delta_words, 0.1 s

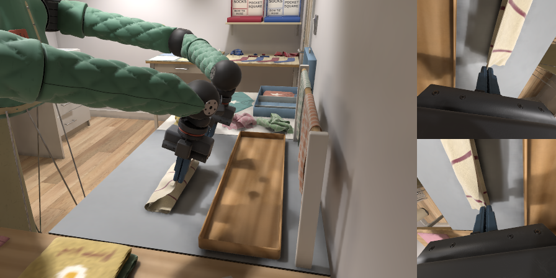R -77 400 735, -27 96 6, 93 28 -25, 2. L -9 393 961, -27 96 6, -93 -28 22, 2. Base. Camera 494, 0 38 93, 100 1 0

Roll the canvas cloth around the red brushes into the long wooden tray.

R right 11 down 20 near 4 tipaway 1 tipleft 3 close 2 L right 12 down 22 near 3 tipaway 1 tipleft 2 close 2
